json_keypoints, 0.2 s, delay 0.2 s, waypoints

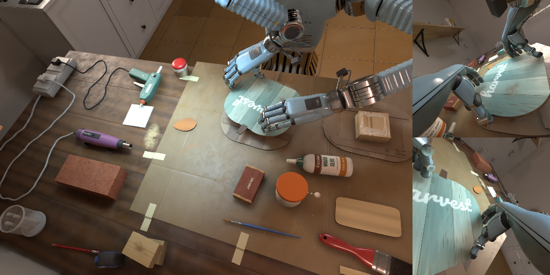R 417 -116 64, -24 5 -97, 47 -87 -16, 92, tips 16 36 127, 23 146 127, 6 142 127, -11 139 122, -28 141 106. L 559 31 68, -6 -23 -97, -37 91 -19, 101, tips 16 -30 126, 25 -147 127, 6 -147 127, -11 -148 123, -27 -151 106. Camera 1020 50 774, -42 -29 -86, -31 94 -16
{"right": {"points": [445.6, -121.8, 180.9, 391.1, -66.9, 73.4, 443.6, -164.3, 55.5], "thumb": [15.9, 35.7, 127.1], "index": [22.7, 146.1, 127.0], "middle": [6.1, 142.5, 127.3], "ring": [-11.3, 139.1, 122.2], "little": [-27.9, 140.8, 106.0]}, "left": {"points": [566.1, 58.4, 185.0, 536.6, 86.0, 56.9, 581.8, -23.9, 80.0], "thumb": [16.2, -29.8, 126.1], "index": [24.8, -147.2, 127.5], "middle": [6.4, -147.4, 127.3], "ring": [-11.4, -147.7, 122.8], "little": [-27.4, -150.7, 106.3]}}

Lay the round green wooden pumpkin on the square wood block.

{"right": {"points": [447.4, -120.1, 167.1, 394.0, -67.5, 59.5, 444.3, -158.5, 41.8], "thumb": [15.8, 39.7, 128.1], "index": [24.7, 138.6, 128.9], "middle": [6.1, 140.7, 128.3], "ring": [-11.4, 138.9, 122.2], "little": [-28.0, 140.8, 106.0]}, "left": {"points": [565.8, 57.2, 170.6, 537.8, 77.8, 44.2, 578.4, -17.9, 63.9], "thumb": [18.6, -35.3, 127.0], "index": [24.7, -147.4, 127.5], "middle": [6.4, -147.6, 127.2], "ring": [-11.4, -147.8, 122.8], "little": [-27.3, -150.4, 105.8]}}
